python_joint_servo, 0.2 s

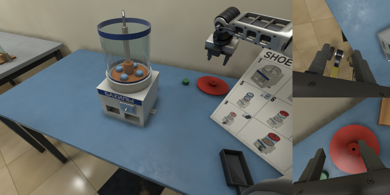R joints 89 62 -89 70 -117 80 71, 545 -539 145, 23 -41 -88, -87 -49 0, 62. L joints 127 30 -116 66 -59 98 38, 519 221 332, 0 0 -100, 11 -99 0, 42. Torso joints 300. Base. Head -20 44. Camera 117 -28 457, 67 -25 -70, -34 -94 0
right.servo_j([1.549, 1.075, -1.553, 1.214, -2.036, 1.396, 1.245])
right.gripper.move(0.062)
left.servo_j([2.225, 0.518, -2.025, 1.157, -1.023, 1.712, 0.660])
left.gripper.move(0.042)
torso.move(0.300)
base.move(0.000, 0.000, 0.000)
head.move(-0.350, 0.769)

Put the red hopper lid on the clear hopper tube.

right.servo_j([1.497, 1.073, -1.566, 1.221, -2.063, 1.414, 1.424])
